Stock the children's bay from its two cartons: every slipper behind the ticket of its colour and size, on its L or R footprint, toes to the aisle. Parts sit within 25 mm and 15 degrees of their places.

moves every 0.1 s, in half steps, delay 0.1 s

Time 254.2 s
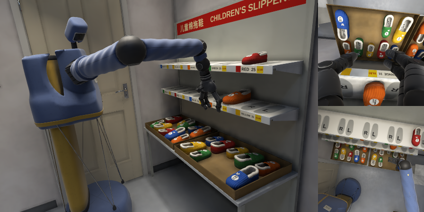C514 R571586540518598509455500589072t500452677i515547678m485547678e474490465

R464592528490498518500
R462594530490498518500
R464594528490498518500e549526553
R465596529490498518500e551526560
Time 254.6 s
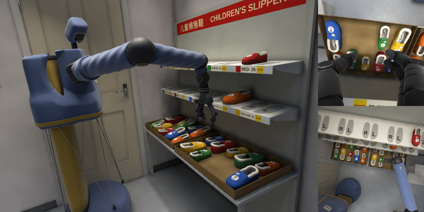C514 R564608545504600502453500588072t500452677i515547678m485547678e484495475

R465594529490500518500
R464594528490500518500
R466594528490498518500
R465594529490498518500e548548572
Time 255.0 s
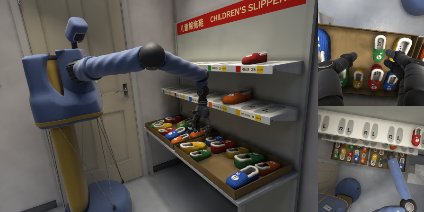C514 R556629551490599494453500588072t500452677i515547678m485547678e494503488

R466590528490498518500e545546575
R470580526491498516500e540546569
R476560520493500510500e530538552
R484540513495500507500
